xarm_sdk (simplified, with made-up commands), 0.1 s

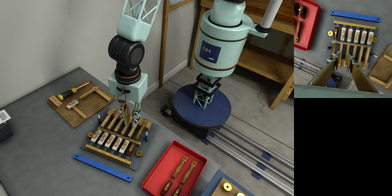R 848 20 99, 2 1 -100, 33 -94 0, 23. Base. Camera 1207 422 785, -53 -46 -72, -66 75 1
arm.set_servo_cartesian([847.7, 20.0, 98.8, 180.0, -1.0, 19.3])
arm.set_gripper_position(113)
base.move(0.0, 0.0, 0.0)

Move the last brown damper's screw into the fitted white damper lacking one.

arm.set_servo_cartesian([802.7, 37.7, 101.2, 180.0, -0.2, 19.3])
arm.set_gripper_position(105)
base.move(0.1, 0.0, 0.0)
